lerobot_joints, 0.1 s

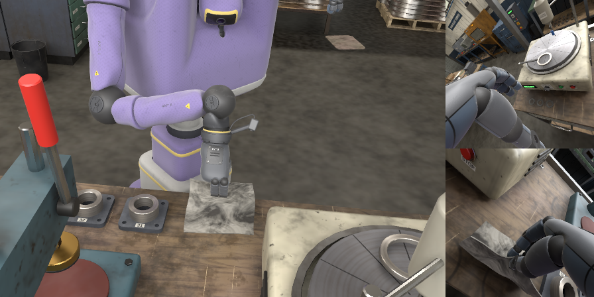R joints 23 21 -25 103 6 -104 69, 463 -252 80, -17 17 -97, 68 -69 -24, 0, tips 17 33 106, 26 42 107, 7 42 107. L joints 99 -1 -62 85 55 -112 72, 476 -45 477, -1 0 -100, -100 0 1, 83, tips 17 11 104, 26 -92 107, 7 -92 107. Torso joints 451. Camera 1016 -769 718, -60 56 -57, 65 76 6
{"right_j1.pos": 22.7, "right_j2.pos": 20.7, "right_j3.pos": -25.4, "right_j4.pos": 102.9, "right_j5.pos": 5.6, "right_j6.pos": -103.9, "right_j7.pos": 68.7, "right_grip.pos": 0, "right_thumb_x.pos": 16.7, "right_thumb_y.pos": 32.9, "right_thumb_z.pos": 106.0, "right_index_x.pos": 26.3, "right_index_y.pos": 41.9, "right_index_z.pos": 107.3, "right_middle_x.pos": 7.2, "right_middle_y.pos": 42.0, "right_middle_z.pos": 107.3, "left_j1.pos": 99.5, "left_j2.pos": -0.8, "left_j3.pos": -61.9, "left_j4.pos": 85.5, "left_j5.pos": 55.3, "left_j6.pos": -112.0, "left_j7.pos": 71.7, "left_grip.pos": 100, "left_thumb_x.pos": 16.8, "left_thumb_y.pos": 10.8, "left_thumb_z.pos": 104.2, "left_index_x.pos": 26.3, "left_index_y.pos": -91.8, "left_index_z.pos": 106.5, "left_middle_x.pos": 7.2, "left_middle_y.pos": -91.8, "left_middle_z.pos": 106.5, "t1.pos": 451.5}

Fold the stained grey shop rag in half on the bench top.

{"right_j1.pos": 26.5, "right_j2.pos": 21.0, "right_j3.pos": -21.4, "right_j4.pos": 95.2, "right_j5.pos": 15.1, "right_j6.pos": -103.9, "right_j7.pos": 64.8, "right_grip.pos": 0, "right_thumb_x.pos": 21.5, "right_thumb_y.pos": 68.2, "right_thumb_z.pos": 86.5, "right_index_x.pos": 26.3, "right_index_y.pos": 18.9, "right_index_z.pos": 91.4, "right_middle_x.pos": 7.2, "right_middle_y.pos": 27.9, "right_middle_z.pos": 99.4, "left_j1.pos": 99.7, "left_j2.pos": -0.8, "left_j3.pos": -61.9, "left_j4.pos": 85.3, "left_j5.pos": 55.4, "left_j6.pos": -112.1, "left_j7.pos": 71.6, "left_grip.pos": 100, "left_thumb_x.pos": 16.8, "left_thumb_y.pos": 10.8, "left_thumb_z.pos": 104.2, "left_index_x.pos": 26.3, "left_index_y.pos": -91.8, "left_index_z.pos": 106.5, "left_middle_x.pos": 7.2, "left_middle_y.pos": -91.8, "left_middle_z.pos": 106.5, "t1.pos": 450.3}
